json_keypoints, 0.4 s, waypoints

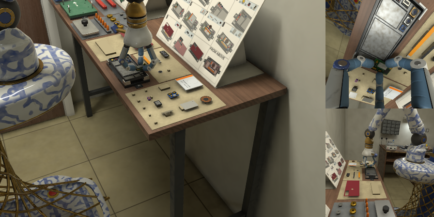R 425 -36 838, 0 -1 -100, 100 0 0, 28, tips 0 -23 132, 20 11 132, -19 10 132. Base. Camera 36 -980 1436, 36 72 -60, 89 -45 -2
{"arm": {"points": [424.6, -34.1, 958.3, 400.4, -35.5, 838.3, 448.7, -35.6, 838.3], "thumb": [0.0, -22.5, 132.3], "index": [19.9, 10.7, 132.4], "middle": [-18.8, 10.1, 132.2]}, "base": [0.0, 0.0, 0.000]}

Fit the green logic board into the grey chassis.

{"arm": {"points": [393.6, 43.9, 956.8, 376.4, 42.8, 836.8, 410.1, 42.8, 836.7], "thumb": [0.0, -20.0, 131.0], "index": [15.0, 8.7, 130.2], "middle": [-14.5, 8.6, 130.2]}, "base": [0.0, -0.1, 0.000]}
